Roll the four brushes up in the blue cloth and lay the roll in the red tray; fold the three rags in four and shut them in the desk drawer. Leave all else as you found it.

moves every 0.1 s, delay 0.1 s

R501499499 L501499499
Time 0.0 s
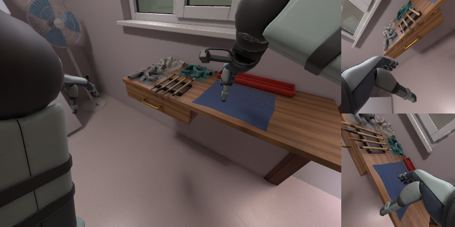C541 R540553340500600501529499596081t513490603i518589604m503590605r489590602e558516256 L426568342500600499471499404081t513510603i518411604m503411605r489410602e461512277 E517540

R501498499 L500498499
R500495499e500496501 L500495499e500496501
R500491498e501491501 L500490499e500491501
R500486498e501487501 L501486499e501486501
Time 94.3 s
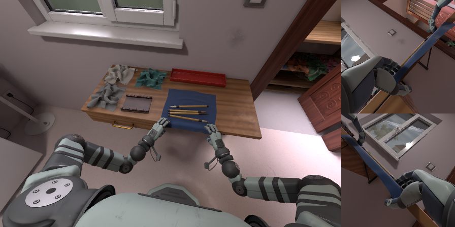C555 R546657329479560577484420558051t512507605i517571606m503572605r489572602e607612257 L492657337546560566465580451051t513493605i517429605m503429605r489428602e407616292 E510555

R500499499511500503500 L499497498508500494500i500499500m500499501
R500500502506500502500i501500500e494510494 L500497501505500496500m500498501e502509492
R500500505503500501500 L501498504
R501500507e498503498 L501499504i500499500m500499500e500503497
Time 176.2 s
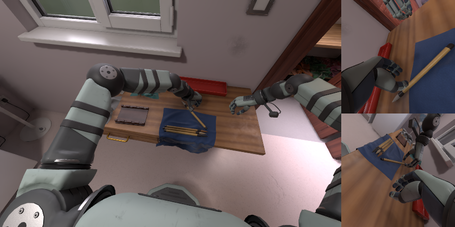C555 R580634344500600499406500534010t513528605i518551605m503551605r489551602e607564274 L530643360499600500416500446025t512479604i518441605m504442605r489441602e454562318 E510555

L499501492
L499503485
L499504484500500499500
L499506487
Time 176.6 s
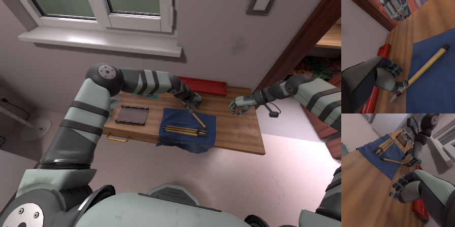C556 R580634344500600499406500534010t513528605i518551605m503551605r489551602e607564274 L530644357499600500416500446025t512479604i518441605m504442605r489441602e453561318 E510555

L499508490
L499509493500501500500
L499510496
L499511498
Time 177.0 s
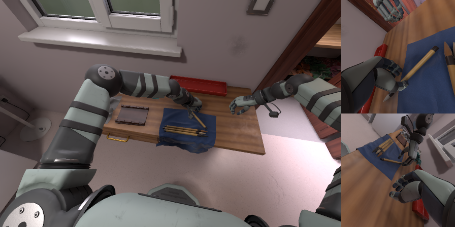C555 R580634345500600500406500534010t513528605i518551605m503551605r489551602e607564274 L530647353500600500416500446025t512479604i518441605m504442605r489441602e452563318 E510555

L499507499
hold
hold
hold
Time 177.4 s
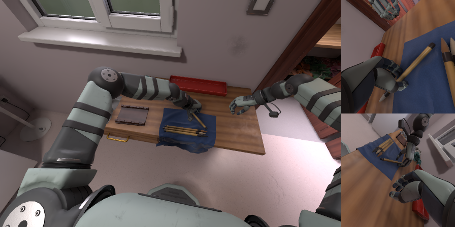C555 R580634344500600500406500534010t513528605i518551605m503551605r489551602e607564274 L530650352500600500416500446025t512479604i518441605m504442605r489441602e453565318 E510555

hold
hold
L499498498
hold
L499499499
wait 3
